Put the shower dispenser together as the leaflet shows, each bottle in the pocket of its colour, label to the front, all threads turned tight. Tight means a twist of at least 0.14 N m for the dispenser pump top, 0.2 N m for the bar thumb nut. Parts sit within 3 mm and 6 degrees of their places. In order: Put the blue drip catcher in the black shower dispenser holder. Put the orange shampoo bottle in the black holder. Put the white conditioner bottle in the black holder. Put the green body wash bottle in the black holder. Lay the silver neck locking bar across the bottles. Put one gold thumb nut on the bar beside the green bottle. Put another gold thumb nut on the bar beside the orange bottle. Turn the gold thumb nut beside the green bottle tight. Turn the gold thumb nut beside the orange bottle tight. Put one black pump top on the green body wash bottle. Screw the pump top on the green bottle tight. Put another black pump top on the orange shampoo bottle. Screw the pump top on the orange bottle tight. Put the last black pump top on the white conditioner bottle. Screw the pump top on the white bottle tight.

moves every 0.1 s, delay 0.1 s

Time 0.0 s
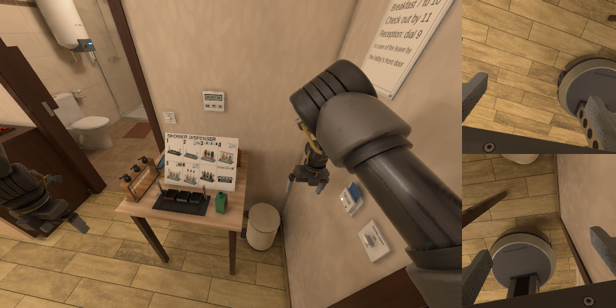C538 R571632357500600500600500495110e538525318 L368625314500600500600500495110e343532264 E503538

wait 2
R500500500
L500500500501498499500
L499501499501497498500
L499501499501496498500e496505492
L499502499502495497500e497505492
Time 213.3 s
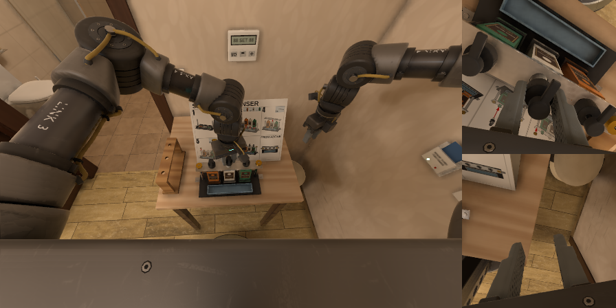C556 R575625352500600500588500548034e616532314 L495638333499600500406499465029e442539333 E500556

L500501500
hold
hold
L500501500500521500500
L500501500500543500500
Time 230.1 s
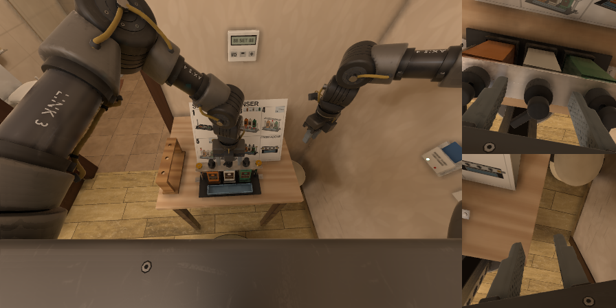C556 R575625352500600500588500548034e616532314 L495640333500600499600500509069e450527329 E500556

L499500500500439500500e491512504
L499500500500439500500
L500500500500439500500
L501500499500439500500
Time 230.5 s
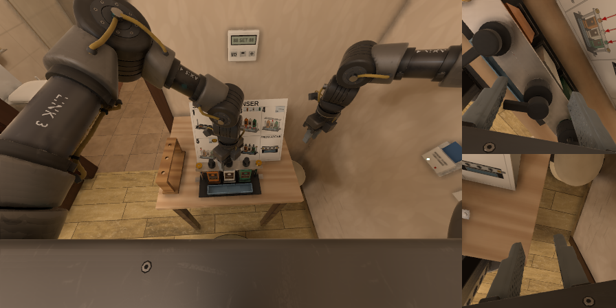C556 R575625352500600500588500548034e616532314 L495640333500600500553500585069e446533331 E500556

L500500500500439500500
L500500500501439500500e493512503
L500500500501439500500
L500500500500438500500
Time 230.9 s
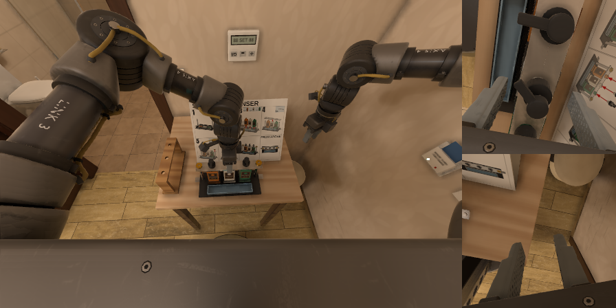C556 R575625352500600500588500548034e616532314 L495640333500600500484500599069e443537332 E500556

L500500500500439500500
L500500500500439500500e494512502
L500500499500439500500
L500500500500438500500
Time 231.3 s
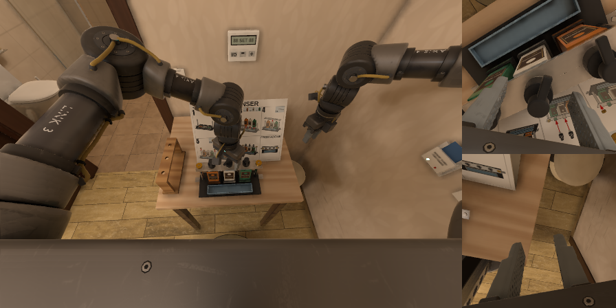C556 R575625352500600500588500548034e616532314 L495640333500600500411500546069e440544333 E500556

L500500499500438500500e500503500
L500500500500439500500
L500500500500439500500e500500500
L500500500500439500500e500500500
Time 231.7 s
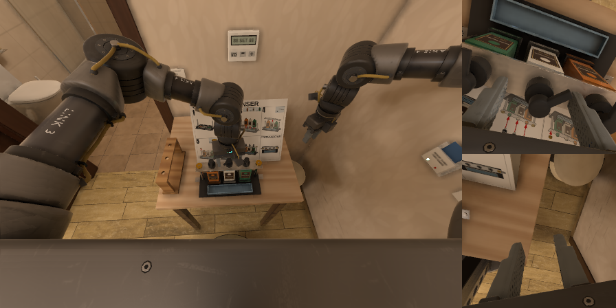C556 R575625352500600500588500548034e616532314 L495640333500600500403500475069e440545333 E500556

L499500500500438500500e502499499
L499500499500439500500e502498499
L500499500500438500500e500499500
L500500500500439500500e500503500
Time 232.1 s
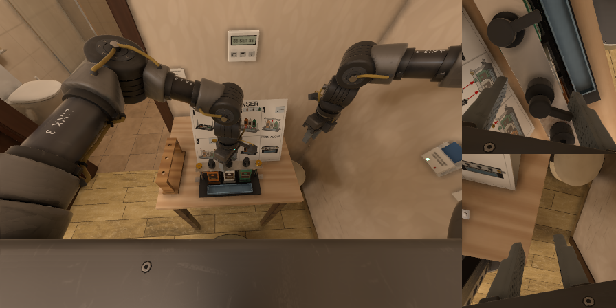C556 R575625352500600500588500548034e616532314 L495640333500600500453500412069e440545333 E500556

L500499500500439500500e501497500
L499501499500439500500
L500500500500439500471e500501500
L500500500499439500500e500499500
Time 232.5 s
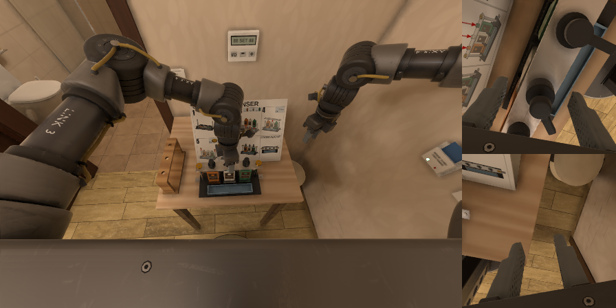C556 R575625352500600500588500548034e616532314 L495640333500600500533500406069e440545333 E500556

L500500500500451500460
L500500499500473500460
L500500499500491500461
hold
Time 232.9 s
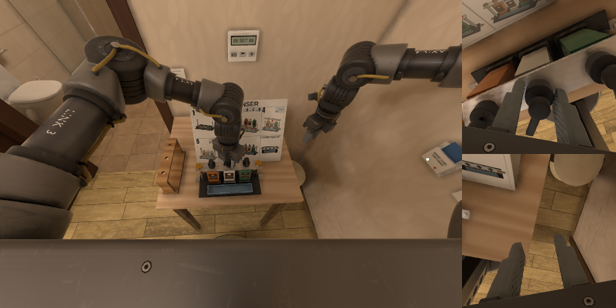C556 R575625352500600500588500548034e616532314 L495641333500600500583500444029e440546333 E500556

hold
hold
L500500500500522500500
L500500500500545500500
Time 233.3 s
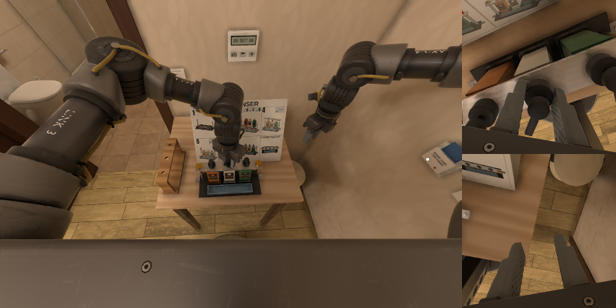C556 R575625352500600500588500548034e616532314 L495641333500600500583500444029e440546333 E500556

L500500500500558500500e504486499
L500500500500559500500
L500500500500558500500
L499500500500559500500e506486498
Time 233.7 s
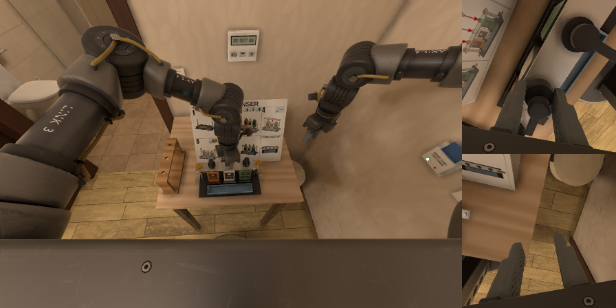C556 R575625352500600500588500548034e616532314 L495641333500600500513500401029e442541333 E500556

L499500500500560500500
L499500500500560500500
L500500500500559500500e510486496
L500500500500559501500
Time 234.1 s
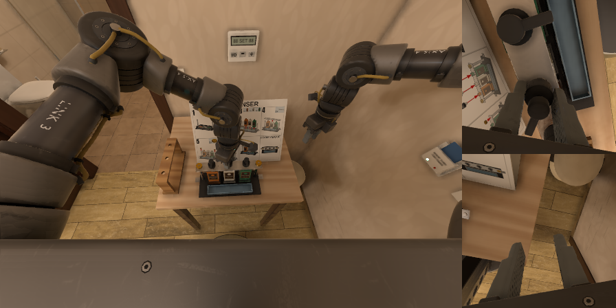C556 R575625352500600500588500548034e616532314 L495641333500600500446500416029e443537332 E500556

L499500500500559501500
L499500500500559500500
L499500500500559500500e509487496
L499500500500559500500e505493498
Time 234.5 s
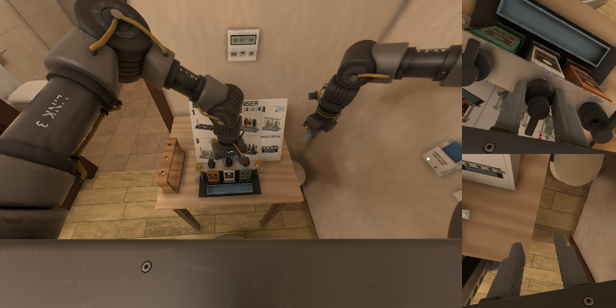C556 R575625352500600500588500548034e616532314 L495640333500600500400500490029e447530330 E500556

L499500501501559500500
L500500501501559500500e498503501
L500500501501559501500
L500500500501559501500e501501500
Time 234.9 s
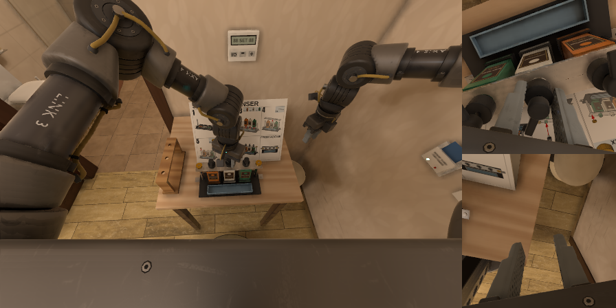C556 R575625352500600500588500548034e616532314 L495641333500600500417500556029e448530330 E500556

L499500500500559500500
L499500500500559500500e498502501
L500500501500559500500e500500500
L500500500501560500500e501500500
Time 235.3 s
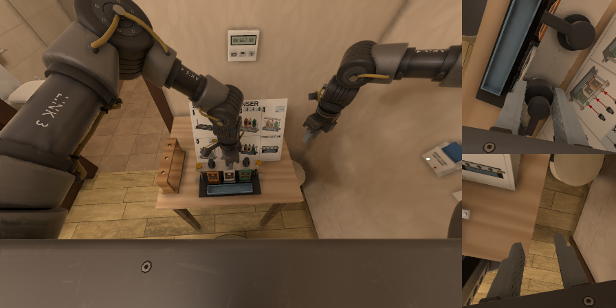C556 R575625352500600500588500548034e616532314 L495641333500600500482500598029e448530330 E500556

L500500500501560500500e500500500
L500500500501560500500
L500500501500559500500e500501500
L500500501500558500500
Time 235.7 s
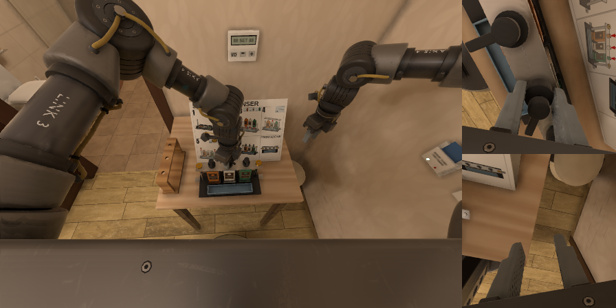C556 R575625352500600500588500548034e616532314 L495641333500600500567500575029e449530330 E500556

L500500500500554500500
L500500500501550500500
L500500500500548500500
L500500500500545500500
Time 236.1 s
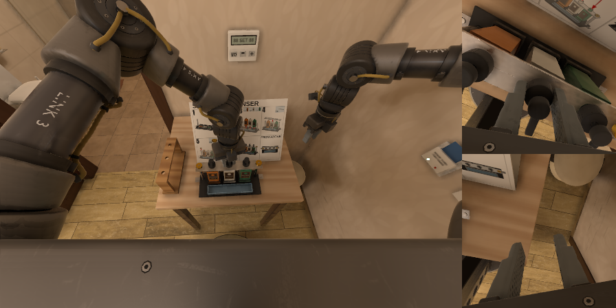C556 R575625352500600500588500548034e616532314 L495641333500600500597500523029e450528329 E500556

L500500500500530500500
L500500499500514500500
hold
hold
